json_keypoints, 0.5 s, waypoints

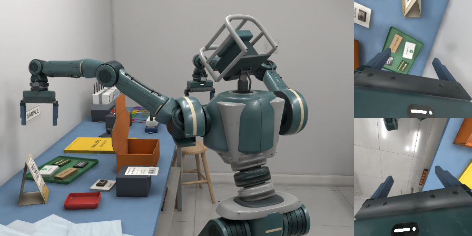R 417 -1 213, 0 0 -100, 0 100 0, 110. L 347 699 222, -20 9 -98, 39 92 1, 110. Base. Camera -1189 701 590, 91 -34 -24, -35 -94 -1
{"right": {"points": [417.1, -1.4, 332.6, 416.9, -66.2, 212.5, 417.2, 63.8, 212.7]}, "left": {"points": [370.1, 687.7, 339.5, 371.7, 758.8, 223.0, 321.4, 639.0, 221.6]}, "base": [0.0, 0.0, 0.000]}

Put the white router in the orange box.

{"right": {"points": [416.9, -0.9, 332.7, 416.7, -65.8, 212.7, 417.0, 64.2, 212.7]}, "left": {"points": [369.5, 688.2, 339.4, 371.4, 759.3, 222.9, 321.1, 639.4, 221.4]}, "base": [3.3, 2.7, -0.039]}
